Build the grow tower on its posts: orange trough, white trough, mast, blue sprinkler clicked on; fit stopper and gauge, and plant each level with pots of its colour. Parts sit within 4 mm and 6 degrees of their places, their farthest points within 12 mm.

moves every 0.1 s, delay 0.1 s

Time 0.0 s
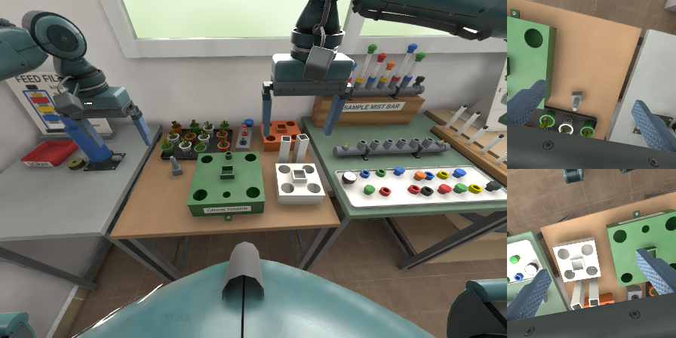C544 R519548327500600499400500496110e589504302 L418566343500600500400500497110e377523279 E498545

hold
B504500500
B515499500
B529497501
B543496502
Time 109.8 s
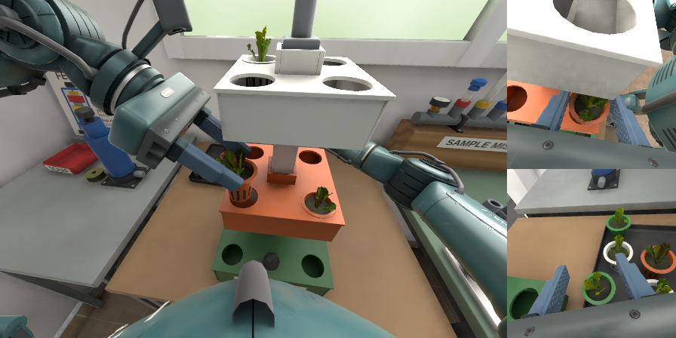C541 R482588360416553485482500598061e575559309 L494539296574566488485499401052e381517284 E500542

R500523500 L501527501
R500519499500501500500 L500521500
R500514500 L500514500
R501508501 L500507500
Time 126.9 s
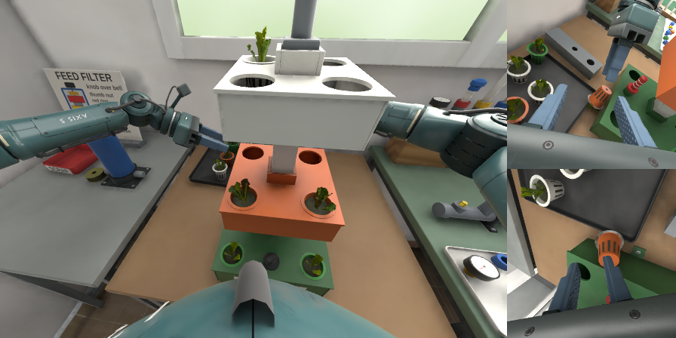C541 R505584351447583483581556520030e588537307 L480568356587549509521481404061e385537292 E500542

R498480508510499514500 L512474507495499482500
R497480507510498514497 L512475507495500482500
R498481507511498514500 L511477507495500482500e509515507
R498481507511498513497 L510479508495499482500e508515505
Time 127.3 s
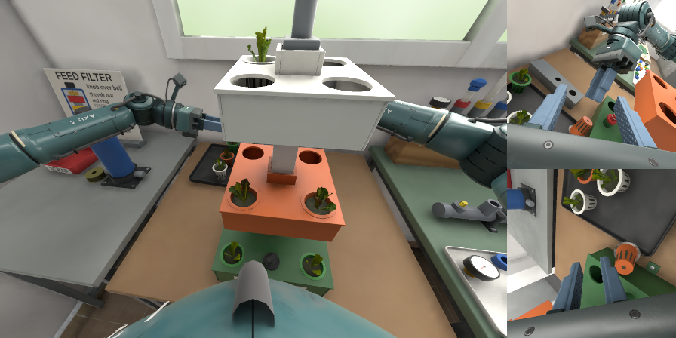C541 R504575354430572494567567532024e595539303 L486556359597524507514468406061e388544294 E500542

R498481506511498513500 L509480508496499482500e509519504
R497481505511498514497 L506483507496500482500e510520504
R497482505510498514500 L505484506495500482500
R498482504510498514497 L503486506495500482500
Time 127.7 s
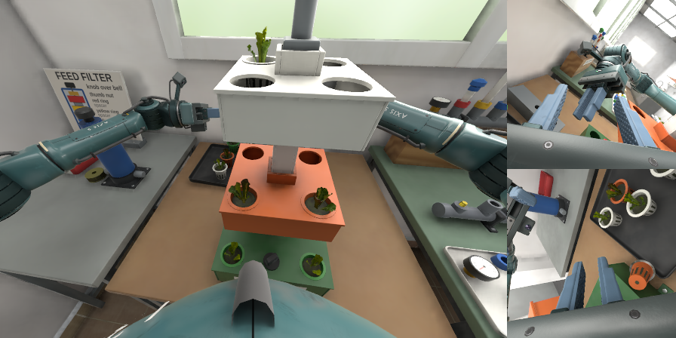C541 R503566357417556503551572546018e599544300 L489547362600497507505459409061e392551296 E500542

R498481503511498514500 L501488505495500482500
R498481503511498513497 L498490504495500482500
R498482502511498513500 L496492503495499482500
R499482501511498514497 L495495501495499483500
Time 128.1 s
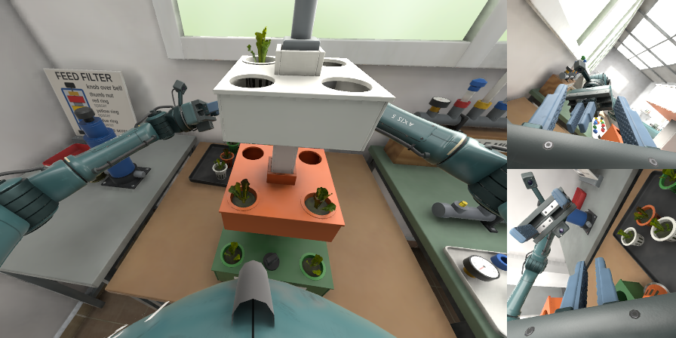C541 R502558358408537508534573560012e601550298 L490542364595471508493452413061e396561297 E500542

R499482500511498514500 L493498500496500485500
R499484499510499512497 L493499499497500488500
R499487498508499511500 L494500499498500492500
R499489498506499509500
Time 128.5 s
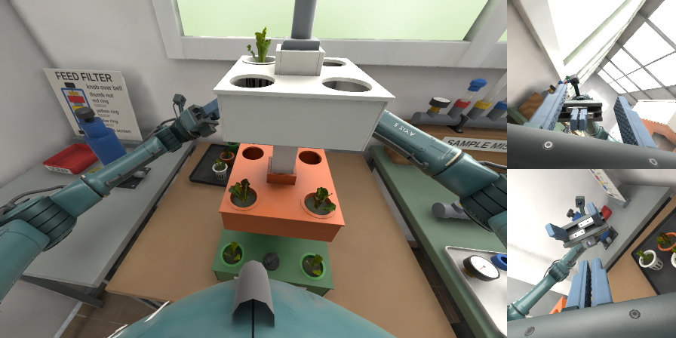C541 R502551358402517510519567572000e601558295 L487540365586451512482449416061e400570294 E500542

R499493499504499506500 L500500500500500499500
R500496499
hold
R500500500501500500500
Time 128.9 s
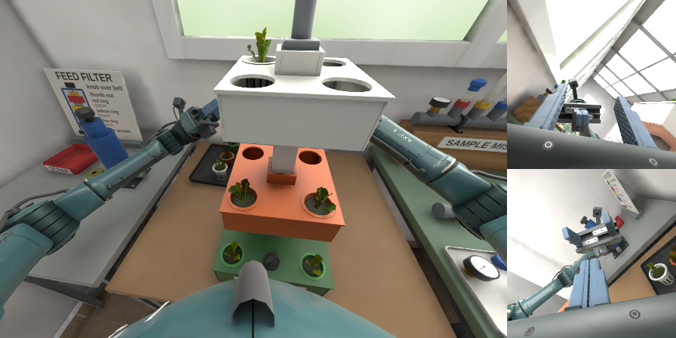C541 R502547358401507510512564576000e600562295 L486540365585448512480449416061e400572294 E500542

hold
hold
R500503500497500497540
R501507500494501494540
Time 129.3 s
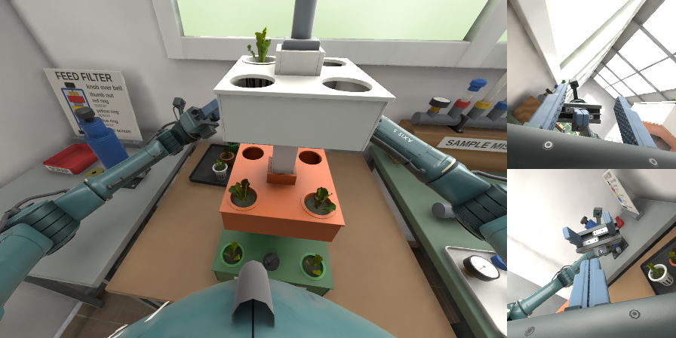C541 R502547358401507510512563577000e600562295 L486540365585448512481449416061e400572294 E500542

R503512500492501490540
R503515500490502487538e506478503
R504517500489502486500e505477503
R504517498489502486500
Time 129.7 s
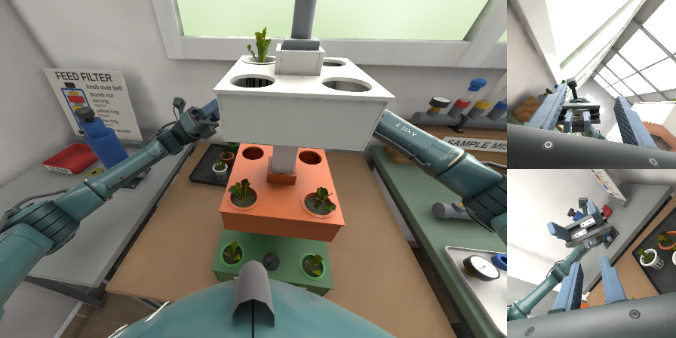C541 R502552358403522510522569569028e602555295 L486540365585448512481449416061e400572294 E500542

R505518498489502486500
R505519497488502486500
R504519496488502485500
R503518496489502485500
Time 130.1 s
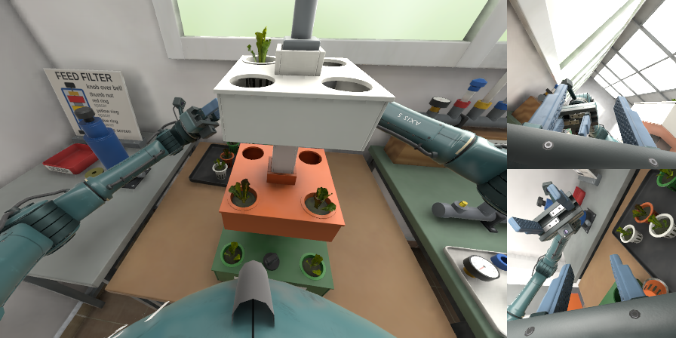C541 R504560357410543507539574555048e603547297 L486540365585448512481449416061e400572294 E500542

R504518495489502486500
R504519495488502486500
R504519495488502485500
R504518494489502485500
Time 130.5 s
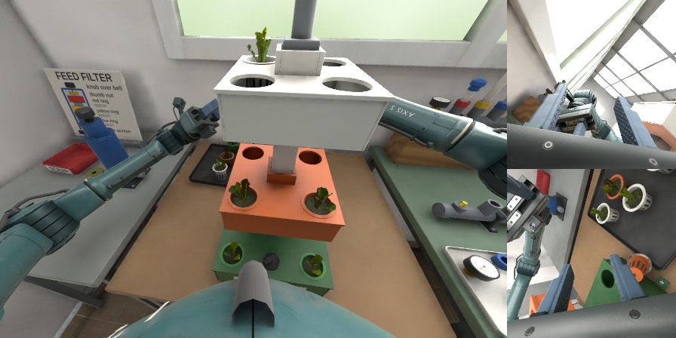C541 R506568355422562500557572541048e600541300 L486540365585448512481449416061e400572294 E500542

R504518494489502486500
R503518493489502486500
R503518493489502486500
R504517494489502486500
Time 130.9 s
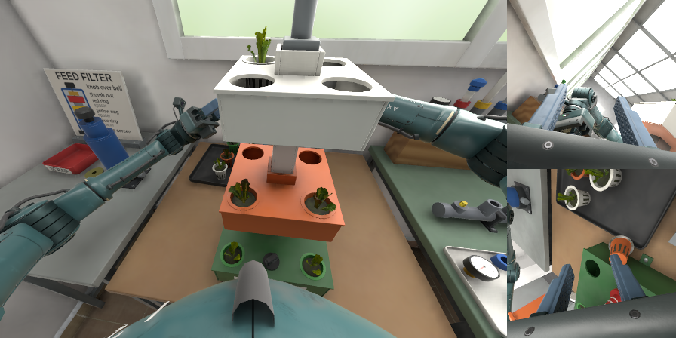C541 R508576352437577490573563527048e595537303 L486540365585448512481449416061e400572294 E500542

R504517494488502486500
R503516494488502486500
R502515494489501486500
R501514494491501488500
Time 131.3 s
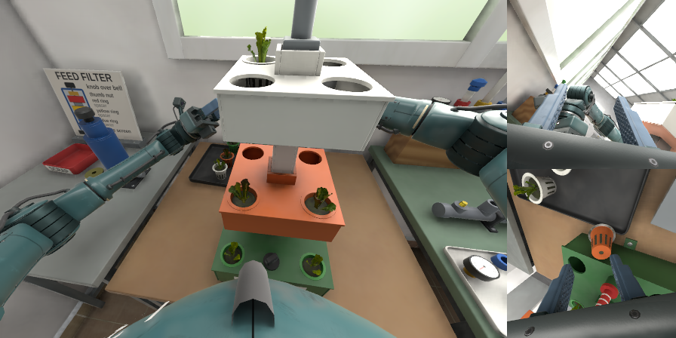C541 R509583349454586477585550514048e587535308 L486540365585448512481449416061e400572294 E500542

R500514495494501492500
R500514496497501496500
R500509498
hold
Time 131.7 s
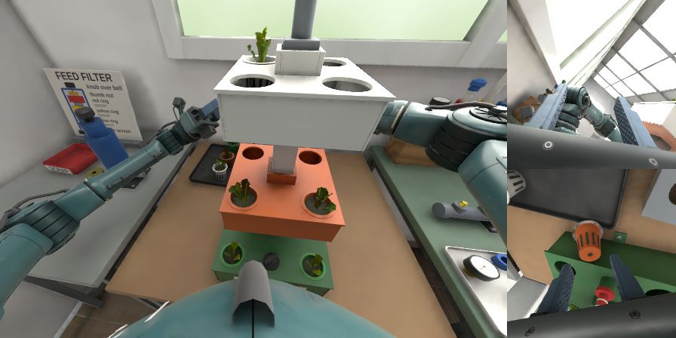C541 R510590347465588469591540508048e581535310 L486540365585448512481449416061e400572294 E500542

hold
R495508499
R490516498
R489519498
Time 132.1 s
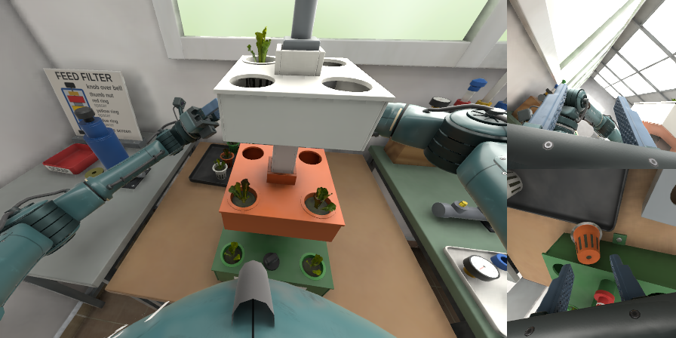C541 R509592347465588469591540508048e581536310 L486540365585448512481449416061e400572294 E500542

R492517499
R494514499
R495510499
R497506499
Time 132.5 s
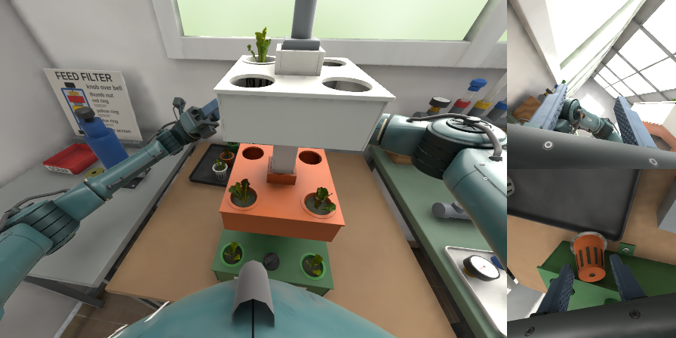C541 R505599346465588469591540508048e578540311 L486540365585448512481449416061e400572294 E500542

hold
hold
R500500500500500500497
hold
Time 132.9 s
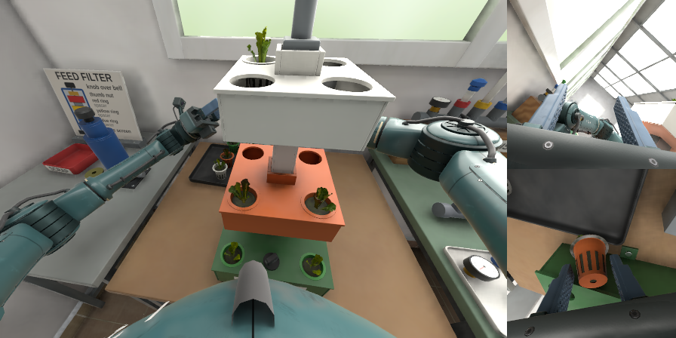C541 R504601346465588469591540508048e577541311 L486540365585448512481449416061e400572294 E500542

R500500500500500500497
hold
R500499500500500500497
hold
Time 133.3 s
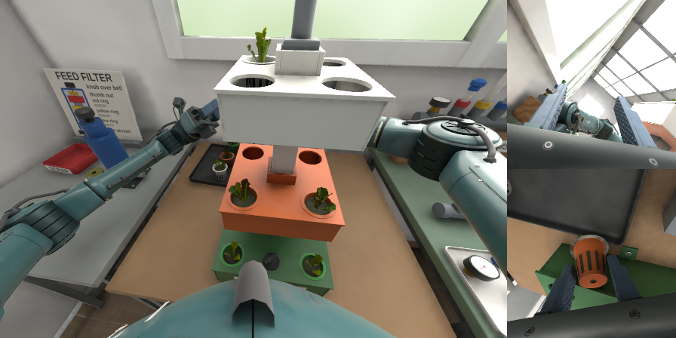C541 R504601346465588469591540508042e577541311 L486540365585448512481449416061e400572294 E500542

R500500500500500500497
hold
R500500500500500500497
hold
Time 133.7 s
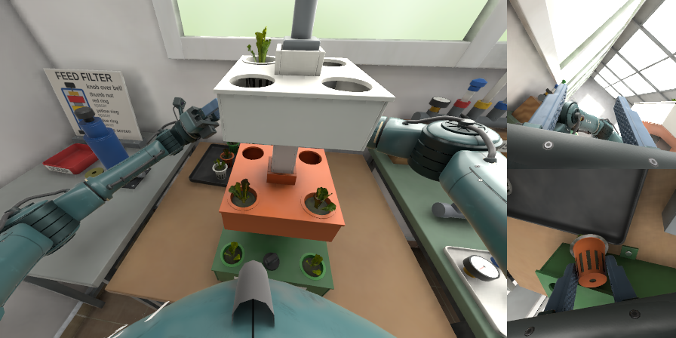C541 R504601346465588469591540508036e577541311 L486540365585448512481449416061e400572294 E500542

R500500500500500500497
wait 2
R501492502
R502483504500500501500
R502477505503499504500e507487499
R502476506506499507500
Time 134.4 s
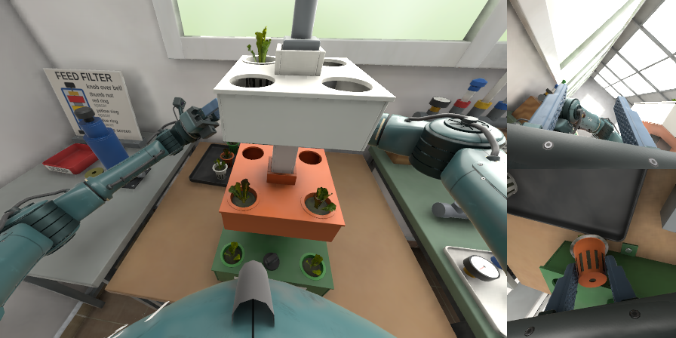C541 R505597347464588469591540508036e577539311 L486540365585448512481449416061e400572294 E500542

R501476507509499510500
R500477507510498513500
R500478507511498514500
R500479507511498514500
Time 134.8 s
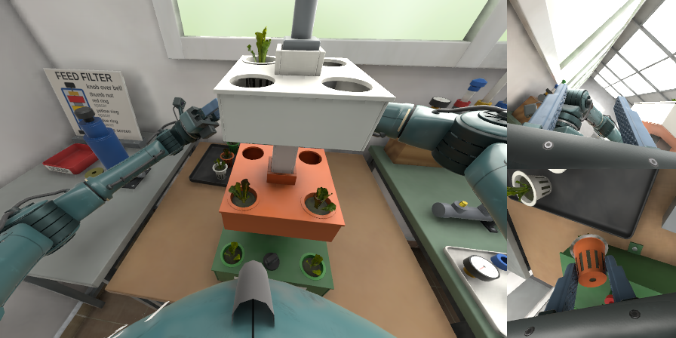C541 R505587349452585479584552516036e585536308 L486540365585448512481449416061e400572294 E500542

R500480508511498513497
R499480508511498513500
R499480507511498514497
R500480507511498514500
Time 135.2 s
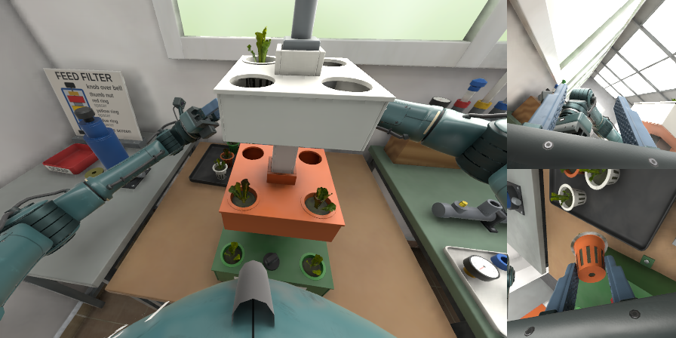C541 R505578353436576491572564528034e593538304 L486540365585448512481449416061e400572294 E500542

R500480506511498514500
R499480506510498514500
R499481506510498514500
R499481505511498514500
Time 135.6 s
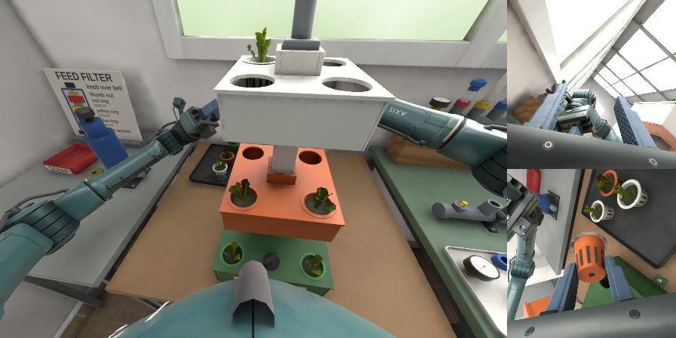C541 R505569356421562501556571542034e599542301 L486540365585448512481449416061e400572294 E500542

R499481504511498513500
R498481503511498513500
R498482503511498514500
R498482502511498514500
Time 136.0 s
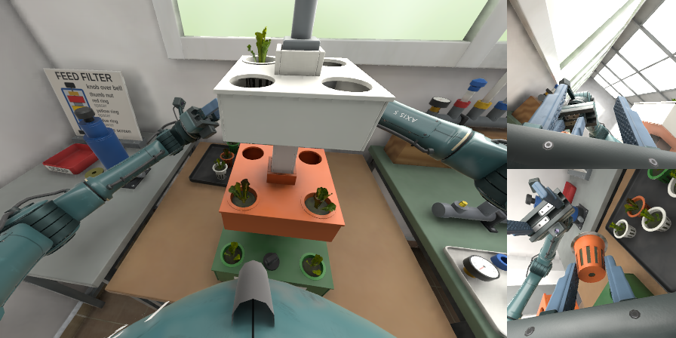C541 R504560358410544507540573555034e602547298 L486540365585448512481449416061e400572294 E500542

R497482501511498514500
R497483500511498514500
R497485499510498513500
R497486499509498511500
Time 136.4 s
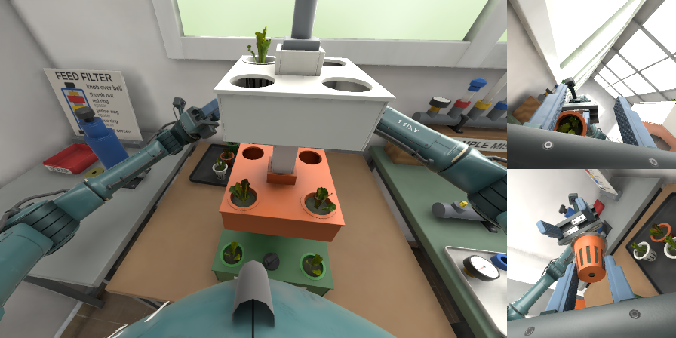C541 R503552358403522510523569569034e602555295 L486540365585448512481449416061e400572294 E500542

R497489499507499508500
R498493499504499506500
R499496499
R500499500501500501500
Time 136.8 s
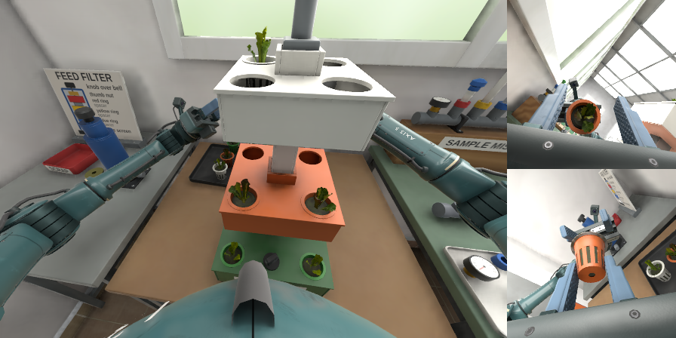C541 R502548358401509509513564576034e601560295 L486540365585448512481449416061e400572294 E500542

hold
hold
L505503497500498498500
L511506494499497496500
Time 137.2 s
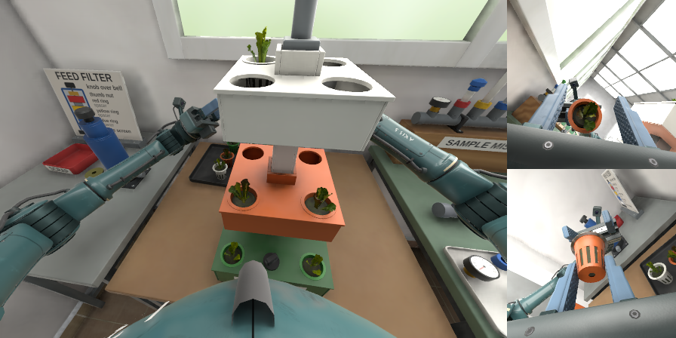C541 R502547358401508510512563577034e601561295 L486540365585448512481449416061e400572294 E500542

L515506493499497495500
L516505493500498497500
L515504494
L511502496e504502502
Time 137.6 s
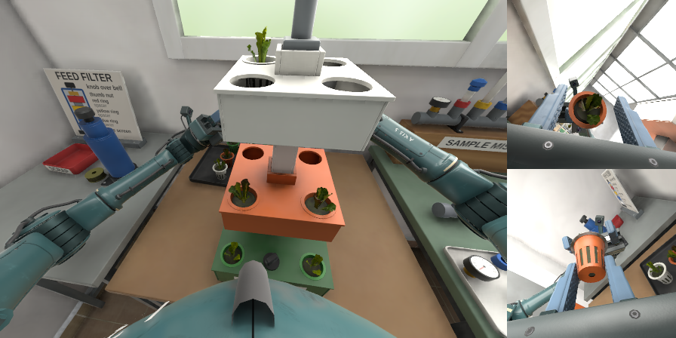C541 R502547358401508509512563577034e601561295 L492542362581444516481449416061e403578292 E500542

L506502498e502500501
L502500500500500500489e501500501
L500500500
hold
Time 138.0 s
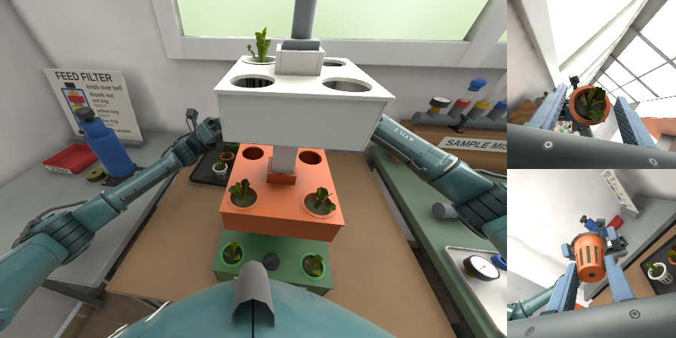C541 R502547358401508510512563577034e601561295 L495543361581443516481450416058e405578292 E500542

hold
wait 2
R500500500500500500527
hold
hold
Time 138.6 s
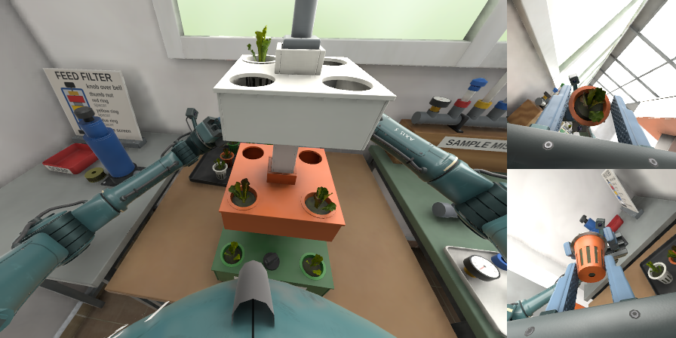C541 R502547358401508509512563577037e601561295 L495543361581443516481450416052e405578292 E500542

hold
hold
hold
R505501501 L498500499501500501500
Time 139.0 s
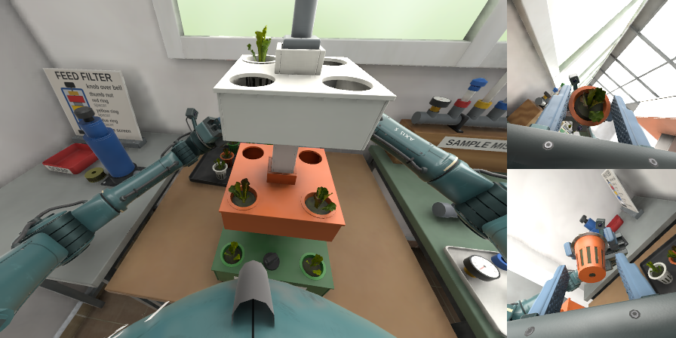C541 R502547358401508509512563577061e601561295 L495543361581443516481450416052e405578292 E500542

R514504501 L495501497502501504500
R521510505502500496500 L495501495504502508500
R521517512506501490500 L496499493506502512500
R518523521509501486500 L497498493507502515500
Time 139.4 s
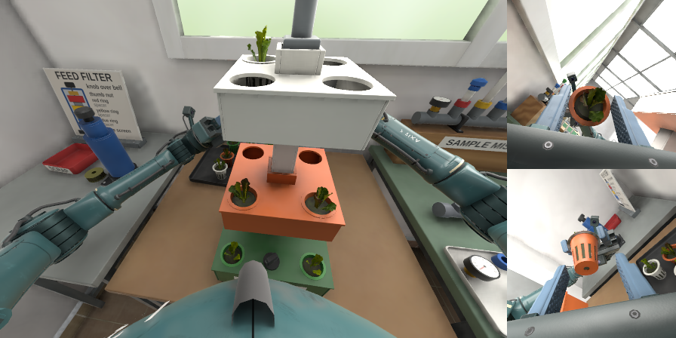C541 R507549359401510510514562577061e603561293 L494543359585448513483451414052e402575292 E500542

R516528527510501484500 L498498493507503516500
R514531533510502484500 L500497492508503516500
R511534536509502484500 L501496491508503517500
R507535538509502484500 L501495491508503517500
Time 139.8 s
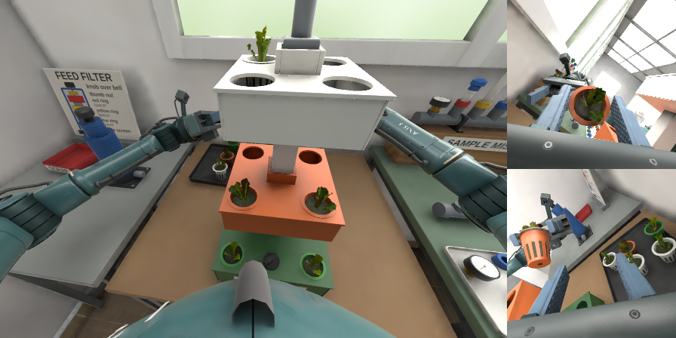C541 R515561370406530515528546585061e600557296 L493542356595468504490459410052e395564294 E500542

R504535539510502484500 L501494490508503516500
R500534538510502484500 L502494489508503516500e492466503
R497531536510502484500 L503494489508503517500e493465502
R494526532510502485500 L503493489508503517500
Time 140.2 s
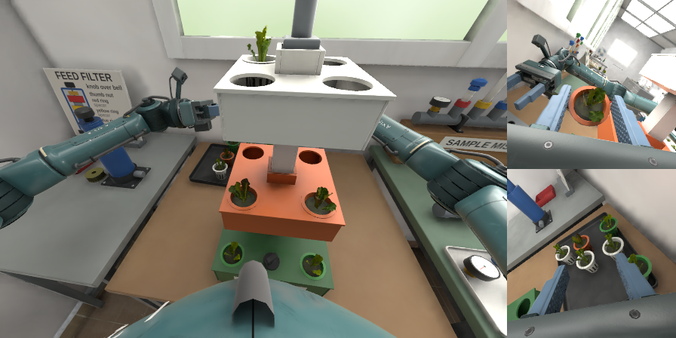C541 R517577387416549522538525589061e589555304 L494540352600493497495468405052e391551295 E500542

R491522526509502486500 L503494488508503516500
R490515519507502488500 L503494487508503516500
R491509511505501491500 L503494486508503517500
R495503506504501495500 L504495486508503517500
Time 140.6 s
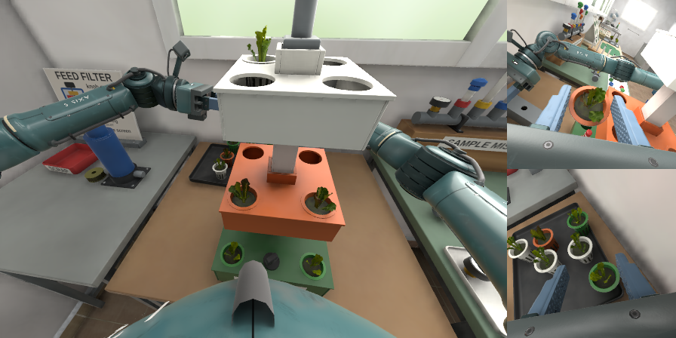C541 R513586398428562531543505590061e577552310 L495538346598519494498480402052e389538296 E500542

R498501502 L504496485507503516500
L504497484507503516500
L503498483508503516500
L503499481507502515500
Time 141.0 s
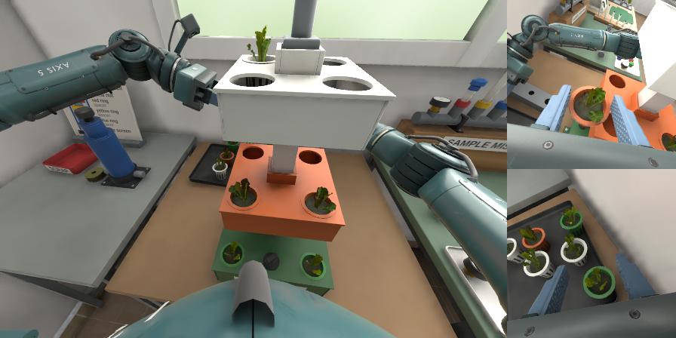C541 R512587400431564533543500590061e575551310 L496536340590544493497491400052e390525295 E500542

L505501477505502512500
L505502475504502507500e498484493
L504504477
L503503484
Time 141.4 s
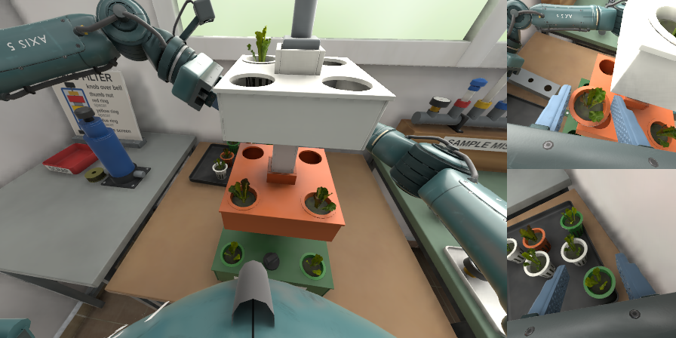C541 R512587400431564533544500590061e575551310 L497537331580560496495499400052e390516293 E500542

L501502493
hold
hold
hold
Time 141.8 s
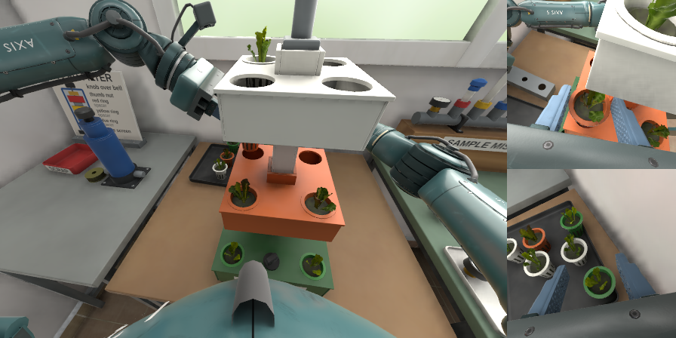C541 R512587400431564533544500590061e575551310 L498538326580560496495500400052e389516291 E500542

L500499500
hold
L500499501
hold
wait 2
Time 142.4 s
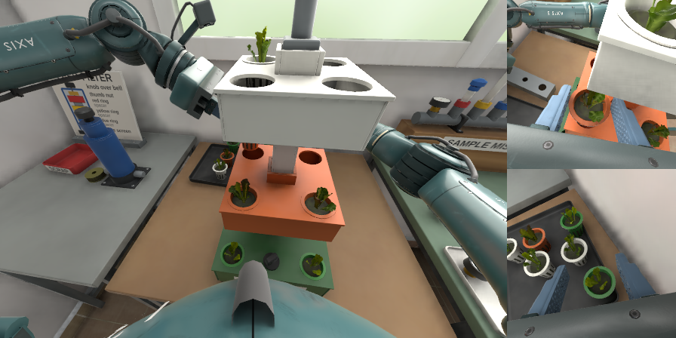C541 R512587400431564533544500590061e575551310 L498538327580560496495500400052e389516292 E500542

R500502501500503499500 L503510497
R500504501500507499500 L506520494
R500505501500510500500 L504526496
R500507501500512500500 L501527499
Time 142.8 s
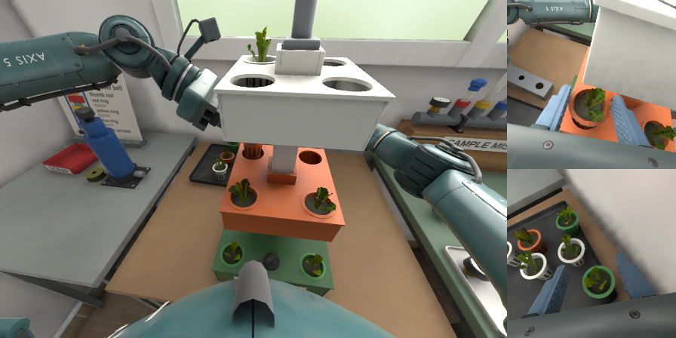C541 R512588400434565538550500587061e577552310 L500543325580560495495499400052e389517292 E500542

R501509501500514500500e513495497 L499522500
R500510501500514500500e510495497 L500514500
R501514501500510500500e505501497 L500507500
R500519500500507501500e501506499
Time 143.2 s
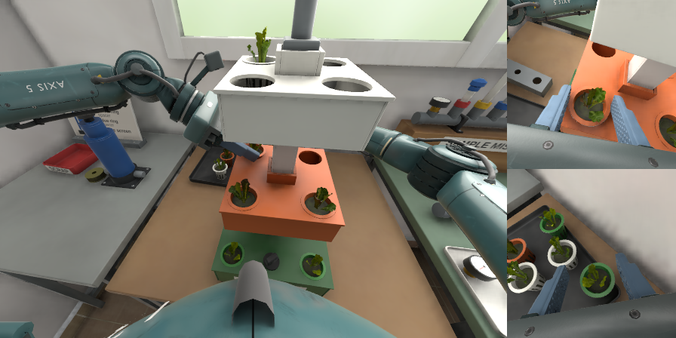C541 R512593400442564550566500575061e582551308 L500552325580560496495500400052e388521293 E500542

R501519500
R500514500500502500500 L500499500500500500509
R500508500
R500503500500500500489 L500499500
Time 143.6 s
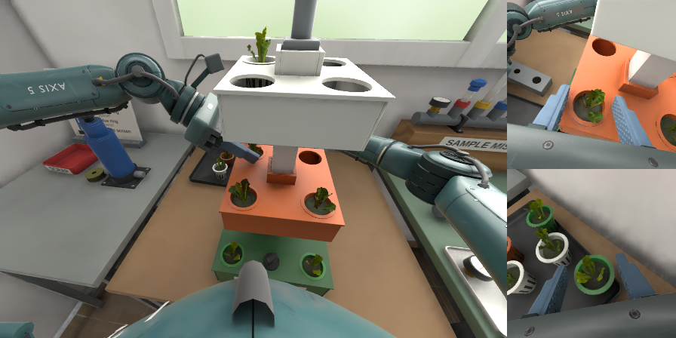C541 R512600400445564553570500572061e582553308 L500552325580560495495499400060e388521293 E500542

hold
R500500500500499500500 L499499500
L495497500500499500500
L489495501500497500500
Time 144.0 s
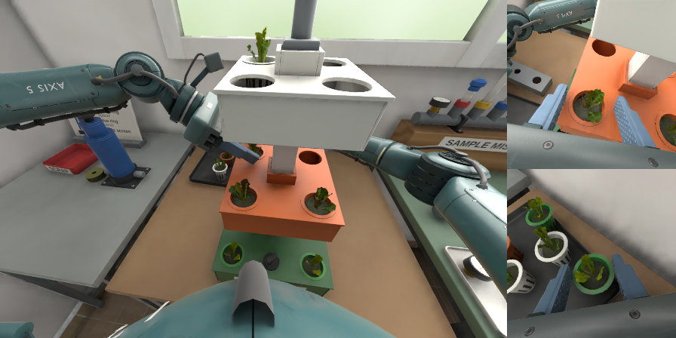C541 R512600400444564553569500572052e582554308 L499551325580560496495499400061e388521293 E500542

L480496505500496501500
R500499500 L473498509500494501500
R500495500 L472502517500493501500
R500489498500499500500 L476507525500492501500e493502492
